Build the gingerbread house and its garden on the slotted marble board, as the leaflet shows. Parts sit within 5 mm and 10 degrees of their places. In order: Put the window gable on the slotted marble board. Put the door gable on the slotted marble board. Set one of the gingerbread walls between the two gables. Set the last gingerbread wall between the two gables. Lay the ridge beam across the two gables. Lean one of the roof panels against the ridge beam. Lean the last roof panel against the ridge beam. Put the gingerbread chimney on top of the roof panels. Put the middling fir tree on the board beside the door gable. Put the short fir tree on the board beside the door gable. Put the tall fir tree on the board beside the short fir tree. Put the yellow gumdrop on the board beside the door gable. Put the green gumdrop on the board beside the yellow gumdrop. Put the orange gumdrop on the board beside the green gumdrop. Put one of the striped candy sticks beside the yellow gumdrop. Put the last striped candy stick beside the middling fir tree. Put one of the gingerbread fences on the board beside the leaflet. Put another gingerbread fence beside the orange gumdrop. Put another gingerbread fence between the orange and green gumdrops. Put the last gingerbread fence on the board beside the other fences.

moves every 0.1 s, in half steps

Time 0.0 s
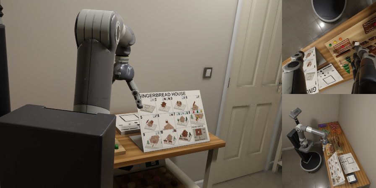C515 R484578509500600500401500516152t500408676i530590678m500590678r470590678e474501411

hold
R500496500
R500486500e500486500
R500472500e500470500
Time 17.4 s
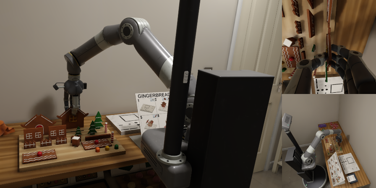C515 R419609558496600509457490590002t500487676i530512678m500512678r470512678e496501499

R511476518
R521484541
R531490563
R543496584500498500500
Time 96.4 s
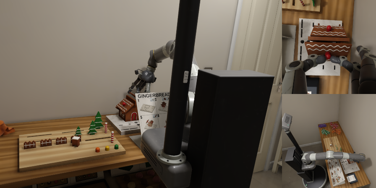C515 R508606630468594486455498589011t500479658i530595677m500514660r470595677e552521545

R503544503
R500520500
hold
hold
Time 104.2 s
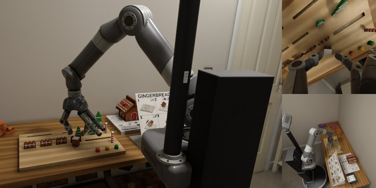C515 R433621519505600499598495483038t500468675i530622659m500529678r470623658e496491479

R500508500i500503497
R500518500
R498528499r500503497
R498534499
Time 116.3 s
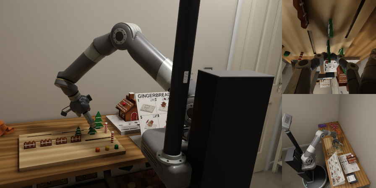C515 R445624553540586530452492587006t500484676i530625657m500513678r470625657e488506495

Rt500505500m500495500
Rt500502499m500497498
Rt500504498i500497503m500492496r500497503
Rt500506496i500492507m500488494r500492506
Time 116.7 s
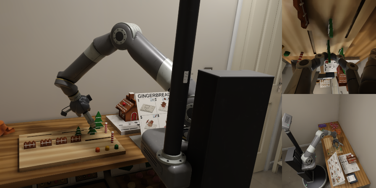C515 R445624553540586530452492587003t500486676i530623658m500512678r470623658e488506495

Ri500491508r500491508
Rt500507497i500491507r500492506
Ri500491506m500489496r500492506
Ri500493505r500492505
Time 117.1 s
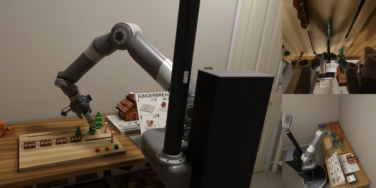C515 R445624553540586530452492587002t500486675i530611668m500511677r470612667e488506495

Ri500492505r500492505
Ri500492505r500492505
R500498500r500492505
R500484500i500495503r500492504
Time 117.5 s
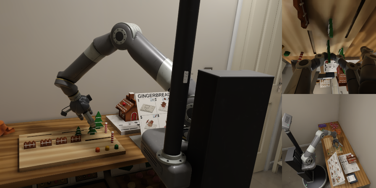C515 R445623553541586530452492588002t500486675i530603673m500511677r470602673e488506495

R500470500
R503464499
R502460501r500496502
R501454503e516482499
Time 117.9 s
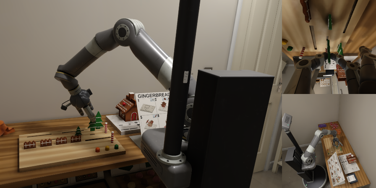C515 R445615553540586530452492587002t500486675i530601674m500511677r470596676e490502493

R506448507
R521448521
R540450538
R559456558500500500500
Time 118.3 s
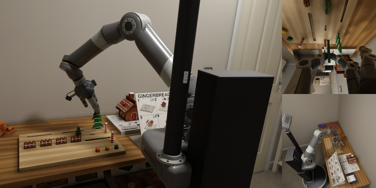C515 R451604559540586530452492587002t500486675i530601674m500511677r470595677e496497493

R574462574502498501500
R583480583503498499500
R583500583501498498500
R578526578500498500500
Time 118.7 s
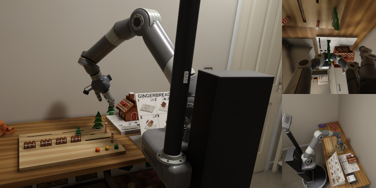C515 R469601577540586532451491586002t500486675i530601674m500511677r470595677e505492498

R573544571502496501500
R557554557
R538556537
R519552520
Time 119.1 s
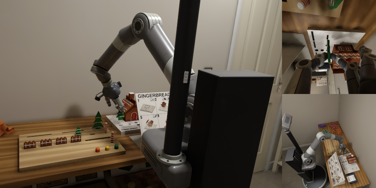C515 R480613588539586532449491586002t500486675i530601674m500511677r470595677e507495506

R507540508
R502520501
R501506498
hold
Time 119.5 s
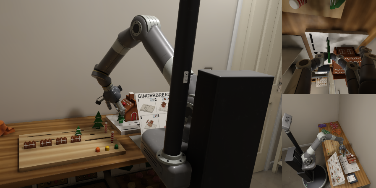C515 R481617588539586533449490586002t500486675i530601674m500511677r470595677e506497507

hold
hold
R500504500
R502510501
R502512501500502500500
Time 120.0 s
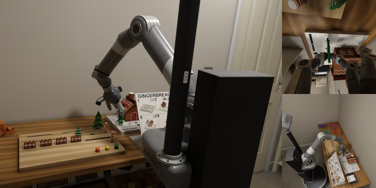C515 R481619588539586533449490586002t500486675i530601674m500511677r470595677e506498508

R500510500
R500510500
R500512500
R502512501
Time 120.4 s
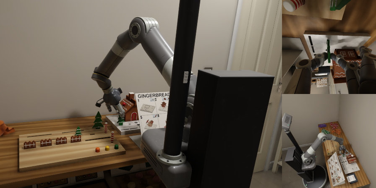C515 R481621588539586533450490586002t500486675i530601674m500511677r470595677e505499508

R500510500
R501510498
R501510498
R500512500
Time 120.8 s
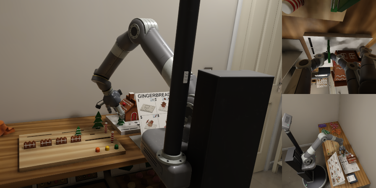C515 R481623588539586533450490586002t500486675i530601674m500511677r470595677e504500509

R500508500
R500504500
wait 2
Rt500504499m500495498
Rt500499500m500499500
Rt500498500m500501500
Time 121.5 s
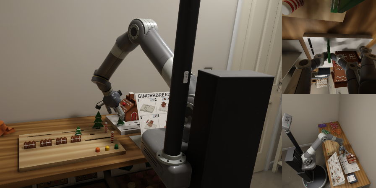C515 R481624588539586533450490586003t500486675i530601674m500512678r470595677e504501509

Rt500497500m500503500
Rt500496500m500504500
Rt500495500i500507496m500505500r500509496
Ri500514491m500504500r500517491
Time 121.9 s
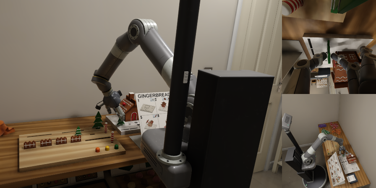C515 R481624588539586533450490586013t500481676i530604672m500517678r470600674e504501509

Ri500517488m500503500r500517490
Ri500515489r500513491
Ri500511491r500511491
R500490500r500511491
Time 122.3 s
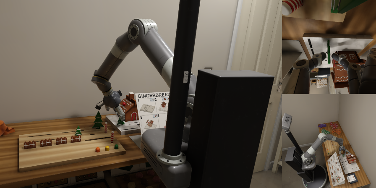C515 R481624588539586533450490586016t500479676i530622659m500519678r470617663e504501509

R500472500
R499460497i500504496r500505496
R494458495
R483464485
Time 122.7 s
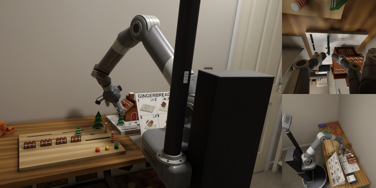C515 R480616587539586533450490586016t500479676i530621660m500519678r470624657e506497507

R468470474i500503497
R455478464
R446488455
R449496459i500503497
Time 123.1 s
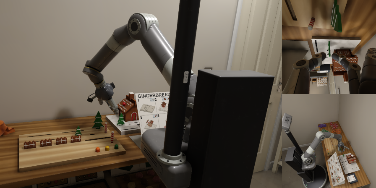C515 R469612579539586533450490586016t500479676i530620661m500519678r470624657e503496502

R463500470e488504492
R480500482i500503497e494504499
Ri500503497
Ri500503497
